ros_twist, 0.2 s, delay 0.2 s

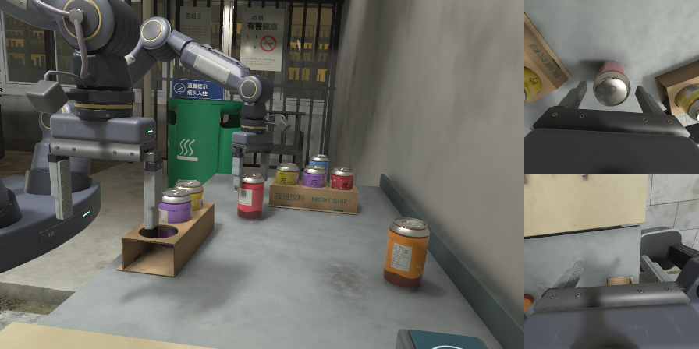R 439 -362 982, 0 0 -100, -100 8 0, 106. L 575 136 924, 0 0 -100, -57 -82 0, 91. Base. Camera 654 -803 1142, -5 98 -21, 100 7 6

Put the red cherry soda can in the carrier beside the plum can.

right_twist: {linear: {x: 0.000, y: 0.000, z: 0.000}, angular: {x: 0.00, y: 0.00, z: 0.00}}
right_gripper: {position: 0.106}
left_twist: {linear: {x: -0.003, y: -0.003, z: -0.008}, angular: {x: 0.01, y: 0.01, z: 0.00}}
left_gripper: {position: 0.058}
cmd_vel: {linear: {x: 0.000, y: 0.000}, angular: {z: 0.00}}
